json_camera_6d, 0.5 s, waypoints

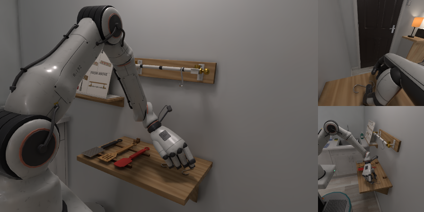R 114 247 871, 43 83 36, 44 15 -88, 23, tips 24 36 155, 24 98 157, 9 61 106, -14 57 94, -30 55 85. Base. Camera 448, 7 -98 -20
{"arm": {"position": [0.114, 0.247, 0.871], "rotation": [0.789, -0.534, 0.304, 0.443, 0.152, -0.883], "gripper": 0.023, "thumb": [0.024, 0.036, 0.155], "index": [0.024, 0.098, 0.157], "middle": [0.009, 0.061, 0.106], "ring": [-0.014, 0.057, 0.094], "little": [-0.030, 0.055, 0.085]}, "base": [0.000, 0.000, 0.000]}

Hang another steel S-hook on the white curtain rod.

{"arm": {"position": [0.115, 0.270, 0.876], "rotation": [0.815, -0.526, 0.243, 0.404, 0.216, -0.889], "gripper": 0.023, "thumb": [0.024, 0.036, 0.155], "index": [0.024, 0.098, 0.157], "middle": [0.009, 0.061, 0.106], "ring": [-0.014, 0.057, 0.093], "little": [-0.030, 0.055, 0.085]}, "base": [0.000, 0.000, 0.000]}
